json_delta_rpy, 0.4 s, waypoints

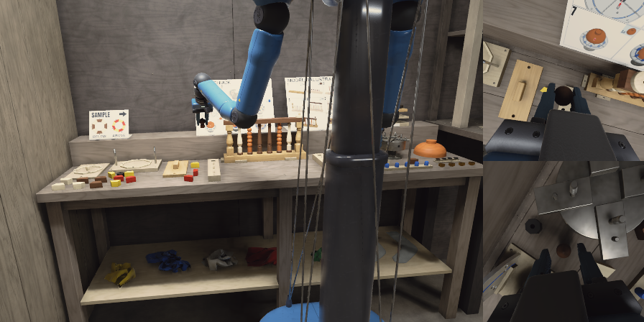R 542 -401 74, 24 -24 -94, -71 -71 0, 48. L 570 463 223, 49 6 -87, 11 -99 0, 30. Base. Camera -1044 427 478, 96 -9 -27, -10 -99 -3

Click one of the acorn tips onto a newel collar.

{"right": {"position": {"x": -0.1, "y": 0.1, "z": 0.1}}, "left": {"position": {"x": 38.1, "y": -85.1, "z": 41.5}, "rotation": {"roll": -0.1, "pitch": -0.4, "yaw": -4.5}, "grip": 0.00}}
